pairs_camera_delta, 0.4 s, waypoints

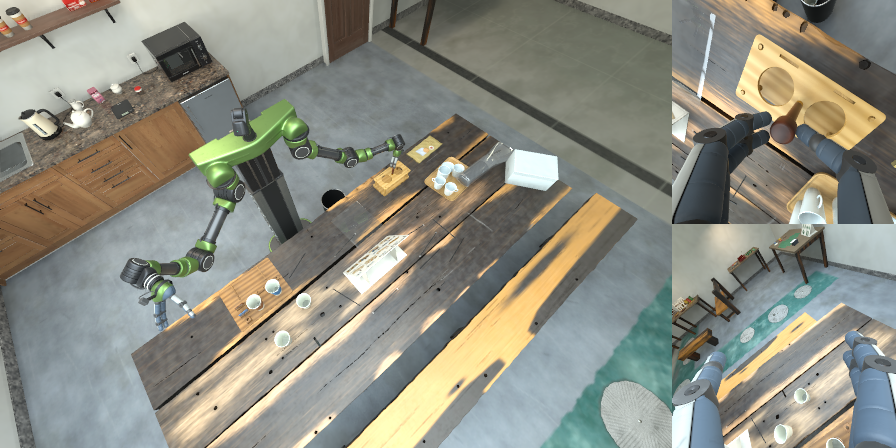R -577 348 1016, 41 91 8, -88 37 29, 126, tips 0 -75 146, 12 74 147, -12 74 147. L 424 -433 2041, -6 67 74, 43 -65 62, 27, tips 0 22 145, 12 -22 146, -12 -23 147. Base. Camera 1850, -6 -46 -89

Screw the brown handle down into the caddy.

R: position x=+0 y=+0 z=+0 rotation rx=+0.1 ry=+0.0 rz=+0.0 thumb thumb_x=+0 thumb_y=+0 thumb_z=+0 index index_x=+0 index_y=+0 index_z=+0 middle middle_x=+0 middle_y=+0 middle_z=+0 | L: position x=-4 y=+1 z=+0 rotation rx=-3.5 ry=-28.6 rz=-54.1 grip=+1 thumb thumb_x=+0 thumb_y=+0 thumb_z=-1 index index_x=+0 index_y=+1 index_z=+0 middle middle_x=+0 middle_y=+1 middle_z=+0 | base forward=+0 left=+0 turn_left=+0.0
